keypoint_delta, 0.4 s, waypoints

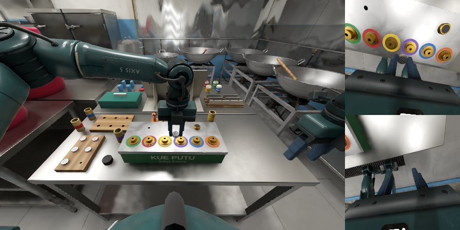R 344 273 176, 0 100 -1, 100 0 -1, 50. L 12 302 285, -1 100 0, 100 1 -1, 25. Base. Head 1 38. Camera 468, 0 62 79, 100 0 0

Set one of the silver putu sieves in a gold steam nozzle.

R500500500500501500500501500 L600505508477499502527500502
